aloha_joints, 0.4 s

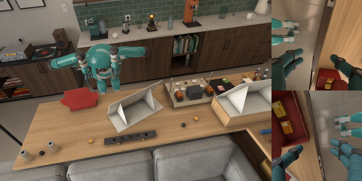R joints 141 63 -70 98 118 -106 -97, 461 -114 1039, 0 1 -100, -98 18 1, 64, tips 0 -41 146, 12 40 147, -12 40 147. L joints 136 66 -65 103 -62 101 81, 454 106 1032, 1 -13 -99, 99 11 0, 63, tips 0 41 145, 12 -39 147, -12 -40 147. Torso joints 327. Base. Camera 1567 123 1854, -72 10 -68, 20 98 -7
[2.375, 1.156, -1.126, 1.798, -1.077, 1.769, 1.408, 0.50, 0.000, 0.041, 0.145, 0.012, -0.039, 0.147, -0.012, -0.040, 0.147, 2.461, 1.098, -1.226, 1.714, 2.061, -1.855, -1.698, 0.50, 0.000, -0.041, 0.146, 0.012, 0.040, 0.147, -0.012, 0.040, 0.147, 0.327, 0.000, 0.000, 0.000]

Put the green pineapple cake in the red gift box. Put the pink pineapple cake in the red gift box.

[2.374, 1.157, -1.126, 1.798, -1.078, 1.769, 1.407, 0.51, 0.000, 0.041, 0.145, 0.012, -0.040, 0.147, -0.012, -0.040, 0.147, 2.460, 1.097, -1.226, 1.712, 2.060, -1.856, -1.700, 0.50, 0.000, -0.041, 0.146, 0.012, 0.040, 0.147, -0.012, 0.040, 0.147, 0.327, 0.003, 0.041, -0.002]
